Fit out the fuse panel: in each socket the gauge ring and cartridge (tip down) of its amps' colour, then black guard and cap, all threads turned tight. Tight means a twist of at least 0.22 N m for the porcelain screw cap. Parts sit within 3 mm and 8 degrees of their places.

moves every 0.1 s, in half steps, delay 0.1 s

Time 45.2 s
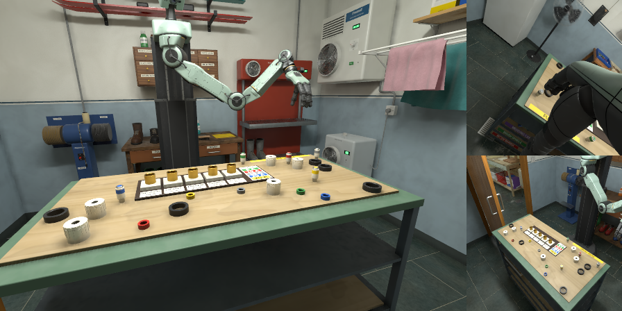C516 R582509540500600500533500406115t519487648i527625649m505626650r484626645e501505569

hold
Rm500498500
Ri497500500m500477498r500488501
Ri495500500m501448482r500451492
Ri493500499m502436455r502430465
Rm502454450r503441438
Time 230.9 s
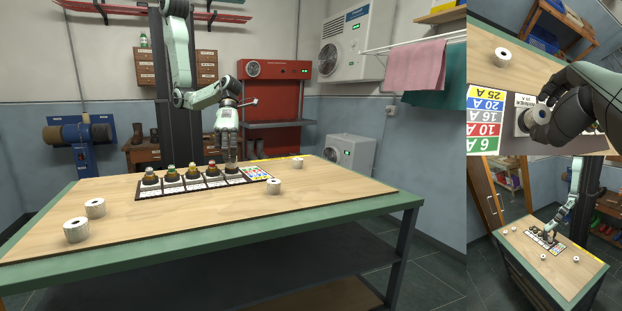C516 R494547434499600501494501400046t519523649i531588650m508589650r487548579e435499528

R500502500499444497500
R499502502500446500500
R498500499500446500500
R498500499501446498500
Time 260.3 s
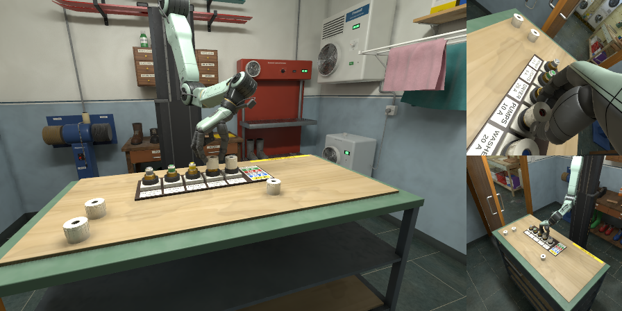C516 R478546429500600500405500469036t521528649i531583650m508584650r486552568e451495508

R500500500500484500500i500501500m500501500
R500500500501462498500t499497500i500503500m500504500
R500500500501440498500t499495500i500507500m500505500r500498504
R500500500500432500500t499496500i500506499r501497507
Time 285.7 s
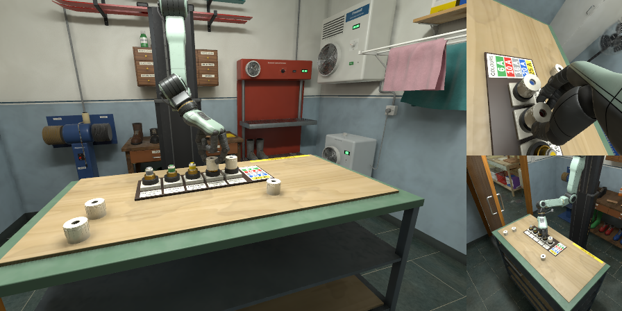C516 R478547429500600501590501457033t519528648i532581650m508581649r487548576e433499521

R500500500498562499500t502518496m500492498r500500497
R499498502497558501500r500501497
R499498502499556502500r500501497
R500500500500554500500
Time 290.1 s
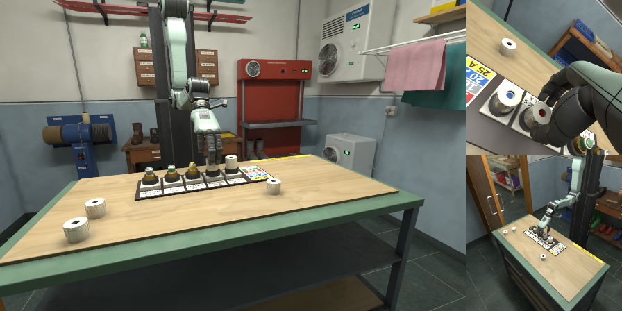C516 R478547429500600500533501406047t519523648i531589650m508589650r487548580e430500534

R500500500500448500500
R500500500500446500500
R500500500501444498500
R498500499501440498500
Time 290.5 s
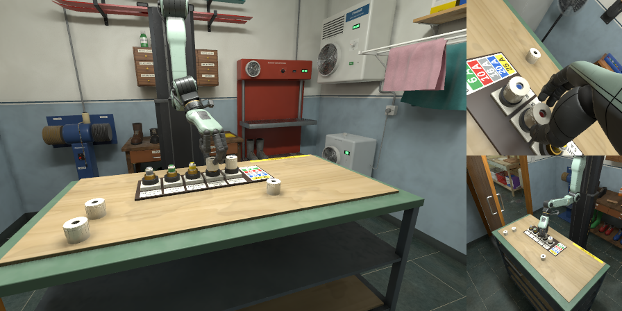C516 R478547429500600500568500427047t519523648i531589650m508589650r487548580e431500531

R498502499502436501500
R498500499502432501500
R500500500500432500500
R500500500500436500500
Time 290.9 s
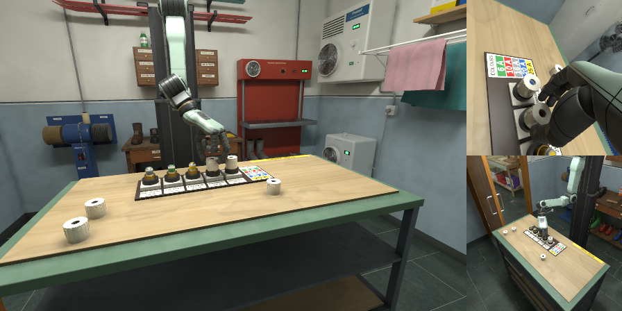C516 R478547429500600499595500469047t519523648i531589650m508589650r487548580e433499519

R500500500502448501500
R500500500502464501500
R500500500502482501500
hold
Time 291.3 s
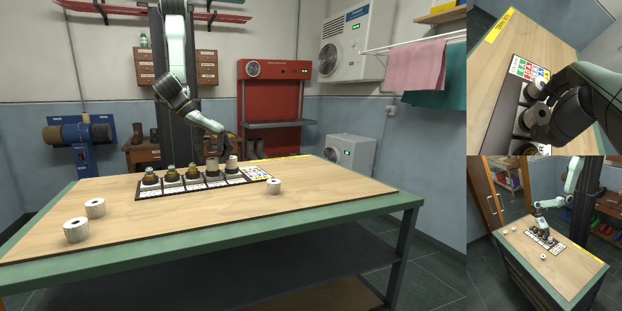C516 R478547428500600499600500503047t519523648i531589650m508589650r487548580e434497508

hold
R499500502500502500500t500502500i500497500m500498500
R500500500500504500500t500504500i500495500m500495500
R500500500500504500500i500495500
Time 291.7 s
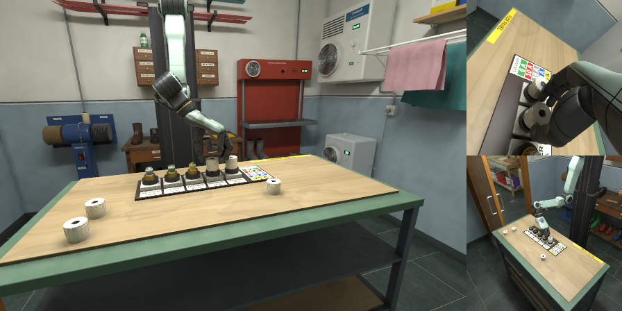C516 R478547429500600500600500503044t519524648i531587650m508588650r487548580e434496507

R500500500500504500500t500504500i500494500m500495500
R500500500500504500500t500504500i500494500m500495500
R500500500500506500500t500498500i500494500
R500500500500514500500t501502500i500497500m500499500
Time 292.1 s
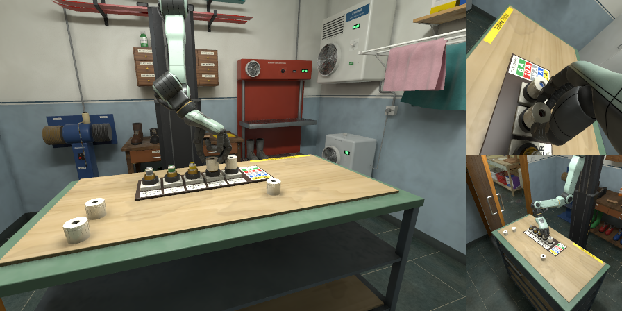C516 R478547429500600500600500500036t519527649i531582651m508583650r487548580e434497508

R499500502500524500500t501510498i499495498m500497498r500500498
R497500501500542500500t502519496i499492497m500494497r500500496
R500502500500558500500t502520495i499491497m500492497
R500500500500566500500i499490498m499492498r500500496
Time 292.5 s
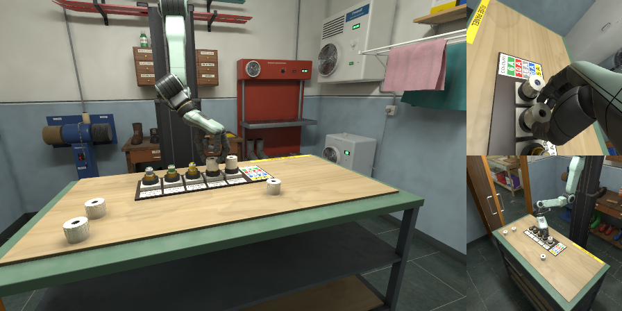C516 R478547429500600501597500475033t519529648i531581650m508582649r487548577e434498514

R500500500500566500500r500500497
R500500500497564501500r500500497
R500500500497562501500t503518496i498490497r500501497
R500500500500558500500
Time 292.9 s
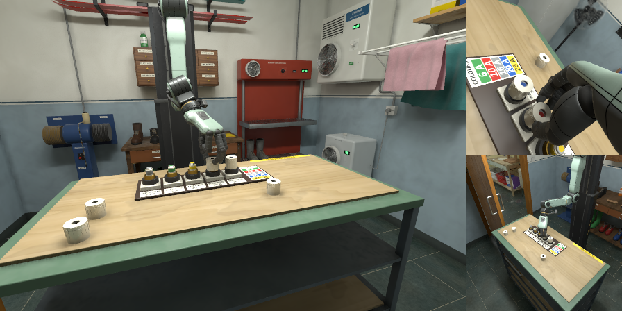C516 R478547429500600500572500431033t519529648i532581650m507582649r487549573e432500527

R500500500500554500500r500501497
R500500500499554502500
R500500500500554500500r500501497
R500500500500554500500
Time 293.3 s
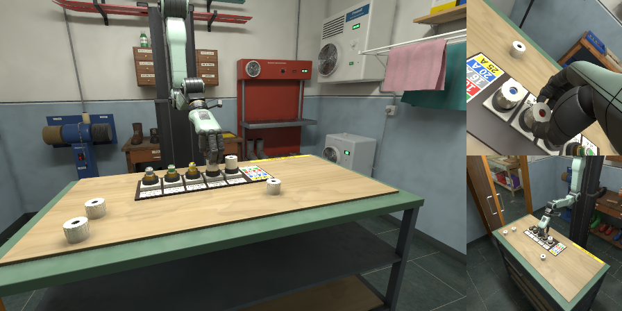C516 R478547429500600500537500407033t519529648i531581650m507581649r487550570e430500534

R500500500500554500500
R500500500500554500500r500501499
R500500500500558500500
R500502500500560500500
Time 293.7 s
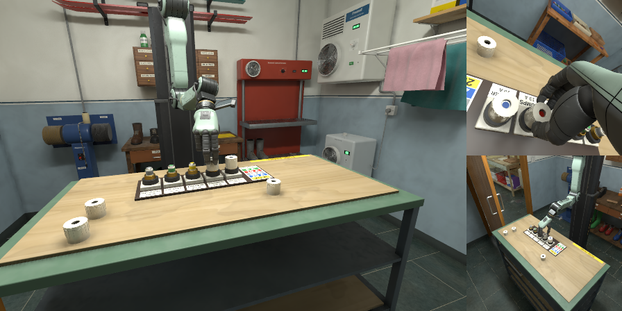C516 R478547429500600500496500400033t519529648i531581650m507581649r487551568e430500533

R500502500500564500500
R500500500502566501500
R500502500502566501500
R501502498502566501500
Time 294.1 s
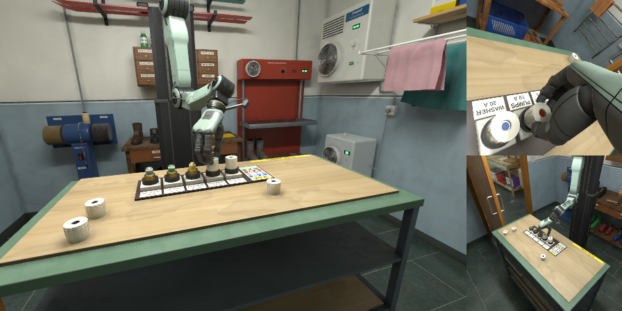C516 R478547429501600500449500414033t519529648i531581650m507581649r487551567e435499526

R500500500502568501500
R500502500502568501500
R501502498502562501500
R500500500502550501500
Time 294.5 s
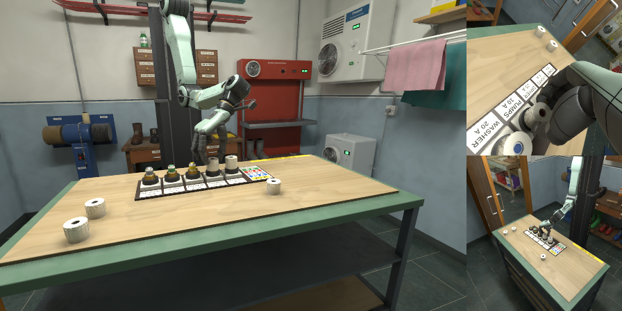C516 R478547429500600499413500450033t519529648i531581650m507581649r487551567e446497515

R500500500501536498500
R500500500501518498500
hold
hold
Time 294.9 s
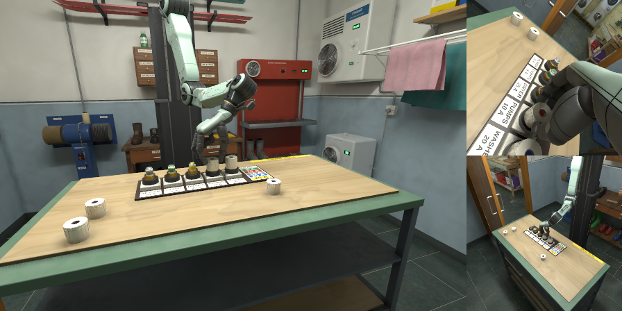C516 R478547429500600500404500471033t519529648i531581650m507581649r487551567e451495508

R500500500500498500500t502511498i499494499m500495499
R500502500500496500500t500502500i500499500m500499500
R500502500500496500500t500499500i500501500m500501500
R500500500500496500500
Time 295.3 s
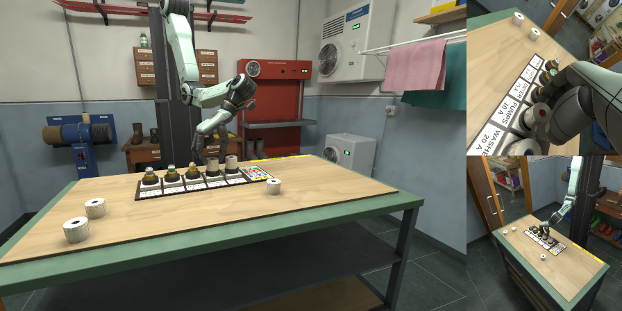C516 R478547429500600500405500469034t519528648i531581650m507582650r487551567e451495508

R500502500500492500500t500499500i500501500m500501500
R500502500500484500500i500501500m500501500
R500500500500462500500t500496500i500504500m500504500
R500500500500442500500t500495500i500506500m500507500r500498505
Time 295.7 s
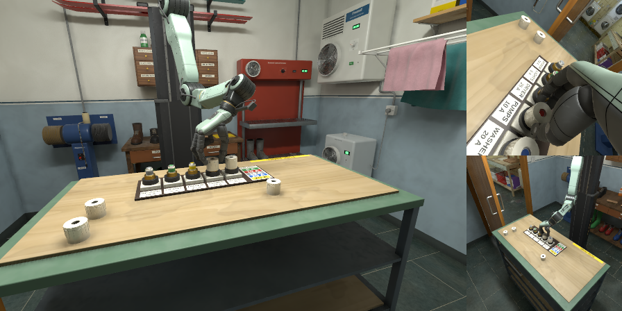C516 R478548429500600500409500459038t519527649i531583650m507584650r487551567e449495510

R499500502500434500500m501506500r500499506
R499498502498432499500t500499500i499503500m501502500r500499508
R500500500498432499500r500499507
R500500500498432499500t501501500r500499506
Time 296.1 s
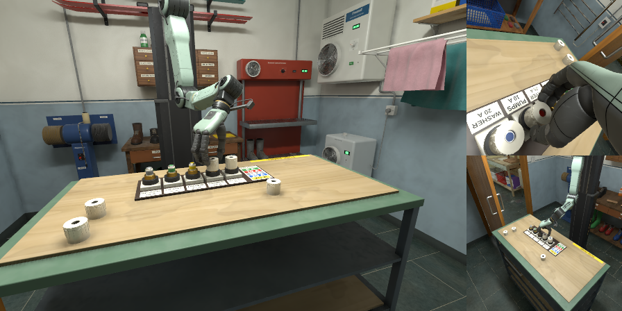C516 R478547429500600500440500420048t519522648i531589650m508590650r487550575e440499521

R500500500498432499500r500499503
R500500500498434499500
R500500500499438497500r500500501
R498500499501442498500
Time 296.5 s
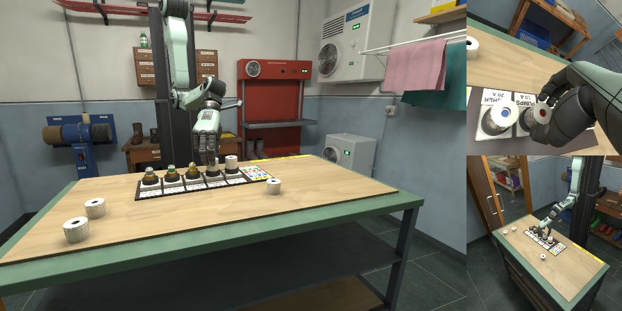C516 R478548429499600500487500401047t520523648i530589650m508589650r487549579e432500530

R498500499500444500500
R500500500498446499500
R500500500498448499500
R500498500500448500500
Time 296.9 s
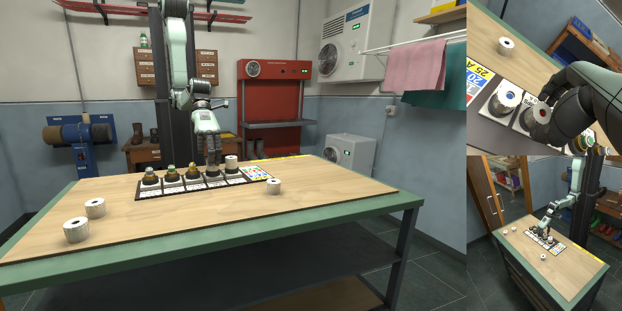C516 R478548429500600500530500405047t520523648i530589650m508589650r487549580e430500534

R500500500501448498500
R498500499501446498500
R498500499500444500500
R500500500500440500500
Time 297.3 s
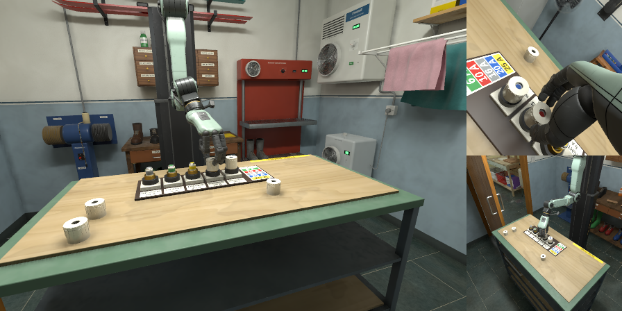C516 R478547429500600500566500425047t520523648i530589650m508589650r487549580e431500531

R500500500500436500500
R500500500500434500500
R501502498502432501500
R499500497502434501500
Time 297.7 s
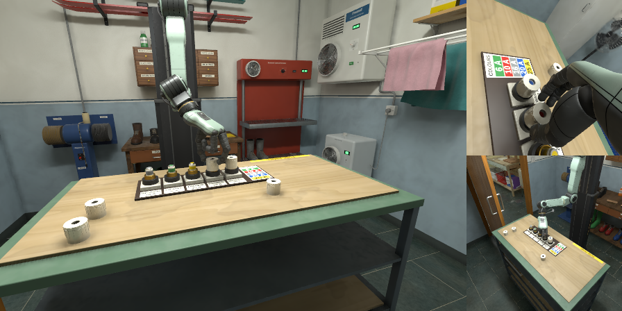C516 R478548429500600499594500465047t520523648i530589650m508589650r487549580e433499521

R498500499502444501500
R499500502502458501500
R502500501502476501500
hold
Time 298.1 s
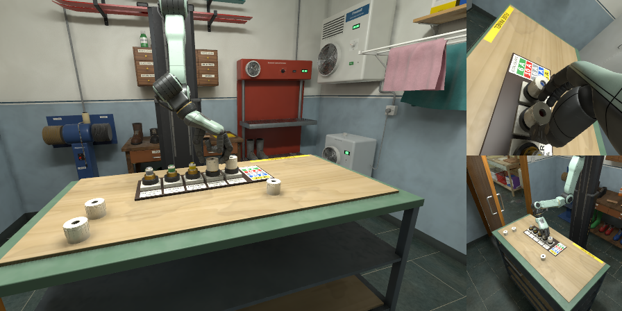C516 R478548429500600500600500503047t520523648i530589650m508589650r487549580e434497508

R499500502
hold
hold
hold
R500500500500502500500t500503500i500496500m500497500
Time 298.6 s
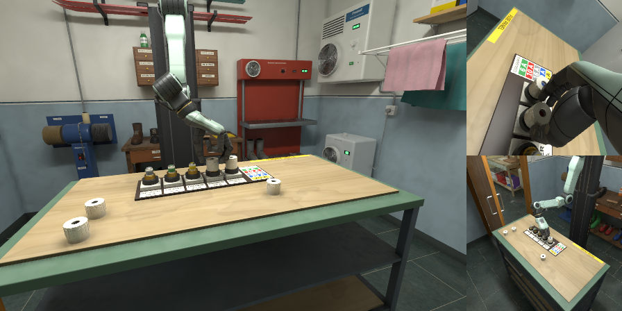C516 R478548429500600500600500504047t520523648i530589650m508589650r487549580e435496507

R500500500500504500500t500505500i500495500m500495500
R500500500500504500500i500495500
R500500500500504500500t500504500i500495500m500495500
R500500500500504500500t500498500i500495500m500495500
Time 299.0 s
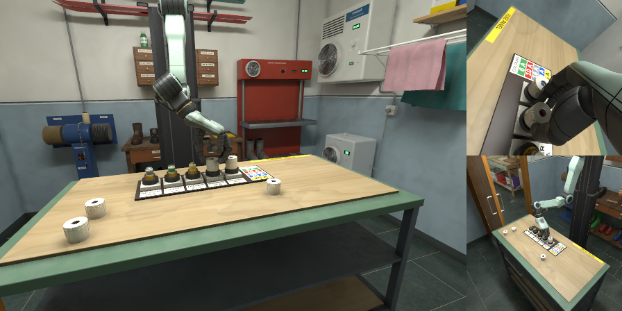C516 R478548429500600500600500502038t520527649i530584650m508584650r487549580e434496507

R500500500500506500500t500498500i500499500m500499500
R500500500500514500500t501511498i500495498m500496498r500500498
R500500500500524500500t502524495i499489497m499490496r500500496
R500500500500542500500t503532491i498485496m499486495
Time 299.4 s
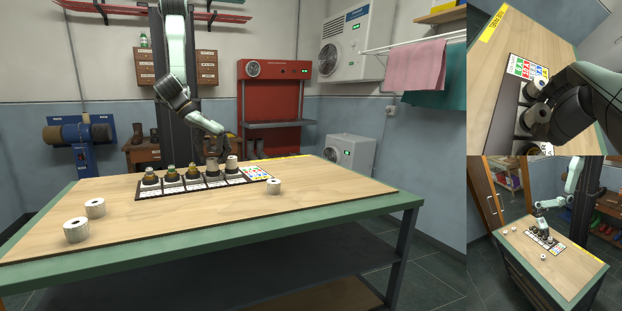C516 R478548429500600500600500493035t519528648i531581650m508582649r487549579e434497509

R500500500498560499500m499486495r500500496
R500498500498568499500t503528492r500500497
R500498500500568500500t503530491i498484496m500485495r500500497
R501500498499564502500r500501497
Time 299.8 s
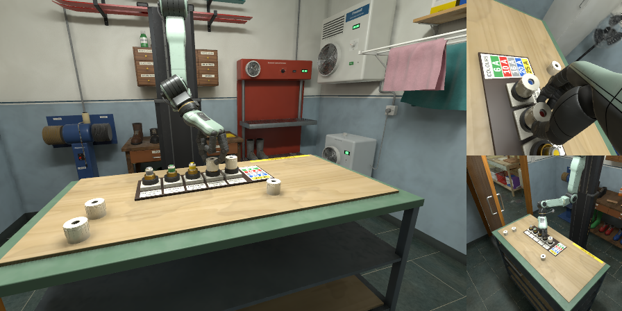C516 R478548429500600501586500450033t519529648i531581650m508582649r487549574e433499521

R500500500497560501500r500501497
R500500500498558499500r500501497
R500500500500556500500
R500500500500554500500t504531490r500501497
